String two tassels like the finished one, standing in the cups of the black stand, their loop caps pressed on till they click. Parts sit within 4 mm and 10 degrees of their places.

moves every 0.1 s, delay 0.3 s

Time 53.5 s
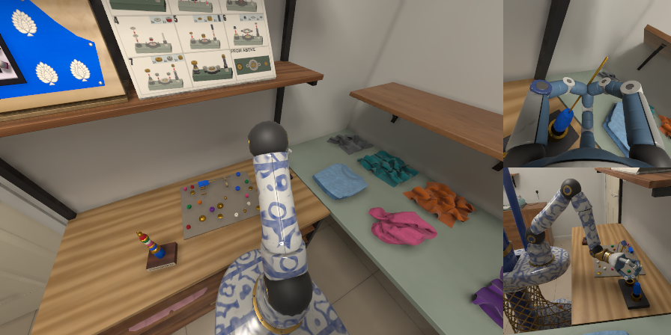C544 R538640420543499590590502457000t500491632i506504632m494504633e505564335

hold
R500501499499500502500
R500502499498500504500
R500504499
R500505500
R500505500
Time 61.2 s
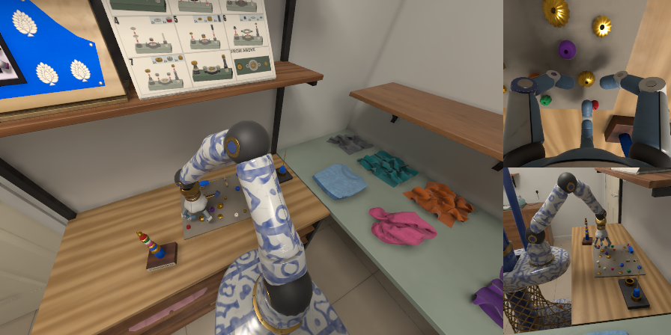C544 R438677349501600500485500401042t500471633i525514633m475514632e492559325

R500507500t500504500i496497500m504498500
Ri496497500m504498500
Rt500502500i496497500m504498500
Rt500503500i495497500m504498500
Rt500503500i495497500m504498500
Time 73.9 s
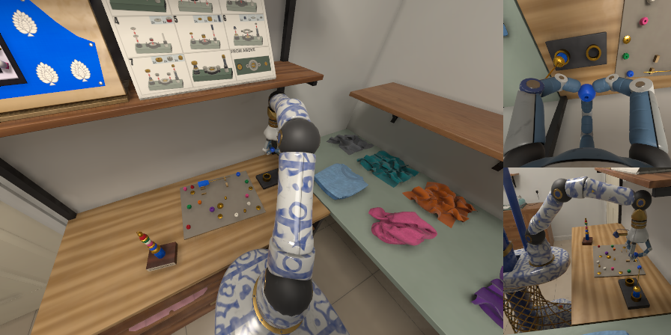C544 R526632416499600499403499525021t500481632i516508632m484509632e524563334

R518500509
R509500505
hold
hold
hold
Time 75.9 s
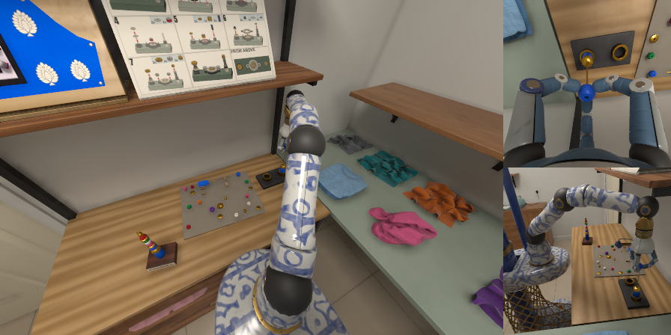C544 R538636419499600499403499525021t500481632i516508632m484509632e530569338

hold
R500506500
R500514500
R500521500
R500525499
R501527500
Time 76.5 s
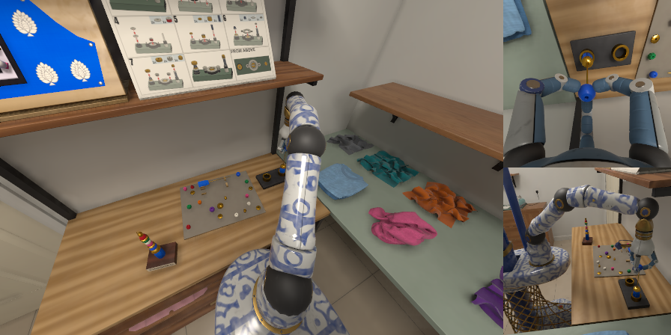C544 R538638419499600499403499525021t500481632i516508632m484509632e530570338

R501527500t500502499i497499499m503498499
R500522500t500501500i499500500m501499500
R500515499t500499500i501500500m499500500
R500508500t500498500i501500500m499501500
R500502500i502501499m498501499
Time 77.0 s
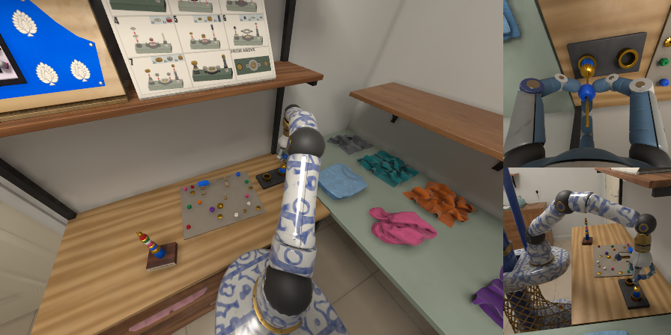C544 R538653419499600499403499525021t500481632i516509632m484509632e531572340

Rt500497499i502501499m498501499
Rt500497500i503502500m497502500
Ri503502500
Ri502502501
R498497498
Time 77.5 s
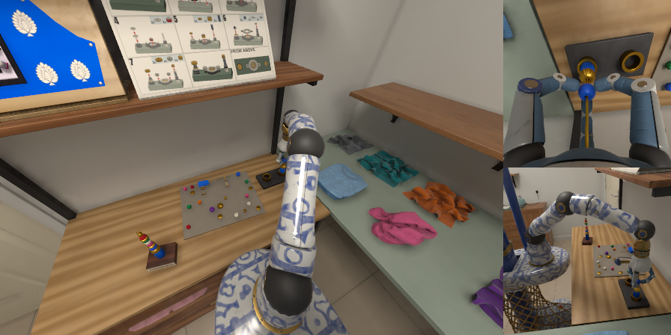C544 R538656419499600499403499525026t500478632i518510632m482510632e531573340

R495493495t500499500m499501500
R488492486i501501500
R479494475m499501500
R473500466
R473508462
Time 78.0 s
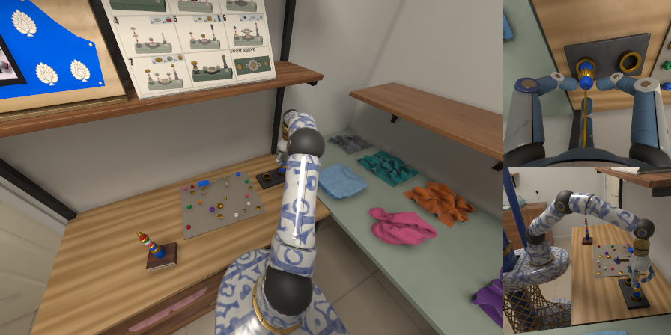C544 R536653416499600499403499525032t500476632i521512633m479512632e530569338

R475514460
R476516459
R476517459
R476517459
R477517459
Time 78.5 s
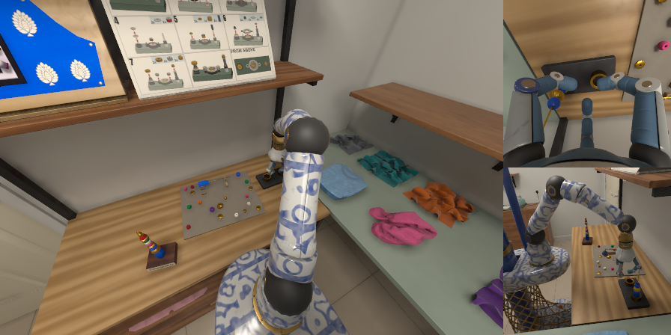C544 R523657397500600500403500525033t500475632i521512632m479512632e524555325

R477517460
R477518461
R479519464
R483517471
R488512480
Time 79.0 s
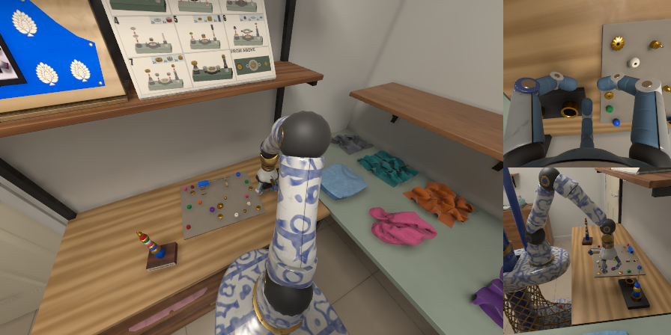C544 R508668373500600500403500525033t500475632i521512632m479512632e518548316

R494507488
R498503495
hold
hold
hold
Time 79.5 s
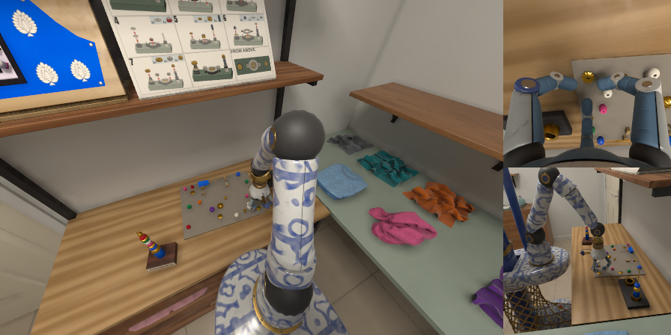C544 R503674363500600499403500525033t500475632i521512632m479512632e515548314

R500505501
R500510500
R500513500
R500514500t500503500i498499500m502499500
R500513500t500505500i496498500m504498500
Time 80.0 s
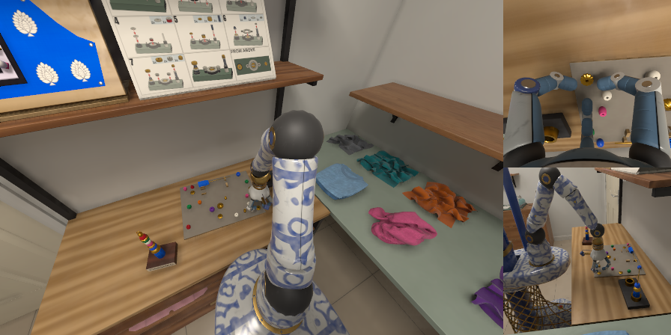C544 R502677363500600499403500524033t500475632i521512632m479512632e515549316

R500511500
R500506500t500504500i496498500m504498500
R500502500t500503500i496498500m504498500
Rt500503500i496498500m504498500
Rt500503500i496498500m504498500
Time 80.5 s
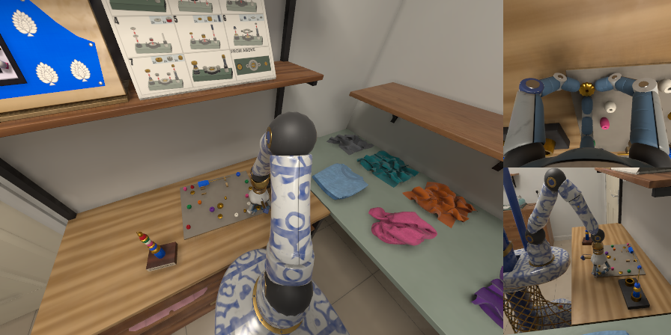C544 R502683363500600499403500525024t500481632i517510632m483510632e514552321

Rt500499500i499500500m500499500
Rt500503497i494497496m505497496
R501500500t500507495i489494492m510494492
R501494500t500510494i487492490m514492490
R500486501i488493492m512493492
R502475504i489493493m512493493
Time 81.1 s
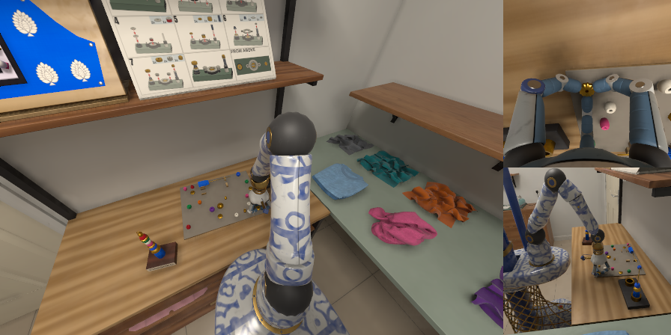C544 R502683363500600499403500524017t500483631i514508631m486508631e514552321

R505466509t500510494
R511463519
R517464528t500510493
R519466532
R519467533
